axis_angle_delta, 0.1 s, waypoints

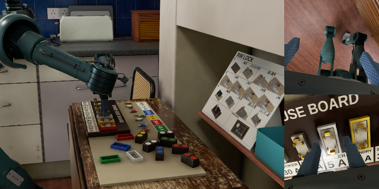R 367 -308 812, 0 0 -100, -66 -75 -1, 41. L 311 167 1076, 0 0 -100, 0 -100 0, 110. Base. Camera -701 -1288 1294, 77 57 -27, 60 -80 1

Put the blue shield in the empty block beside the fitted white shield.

right position: -2.6 -3.2 1.0; rotation: -0.01 -0.01 -1.00 5.8; gripper: 4.4
base: 0.0 0.0 0.0
